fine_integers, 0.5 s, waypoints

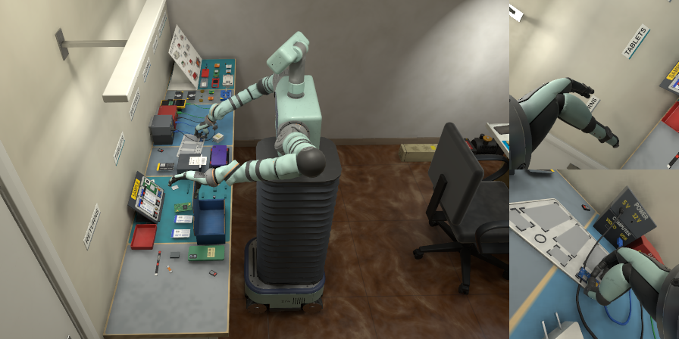R 456 -411 7, 1 3 -100, 99 -14 0, 0, tips 15 31 90, 16 45 91, 5 37 62. L 424 395 395, 56 6 -82, -82 17 -55, 81, tips 13 10 103, 18 -89 104, 3 -89 105. Base. Camera 186 1482 1450, -1 -75 -66, -100 1 0
45608,-41130,660,-23574,-20483,-420,0,1478,3131,8973,1577,4523,9092,502,3686,6168,42405,39462,39514,-16931,19854,-4619,8060,1272,1029,10333,1783,-8898,10428,340,-8947,10526,0,0,0

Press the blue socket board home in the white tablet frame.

45543,-41033,-695,-23732,-20643,-76,0,1478,3231,9073,1577,4723,9192,502,3686,6268,42223,39578,39542,-16928,19845,-4640,8060,1270,1025,10334,1784,-8896,10429,340,-8945,10527,0,-14,-1
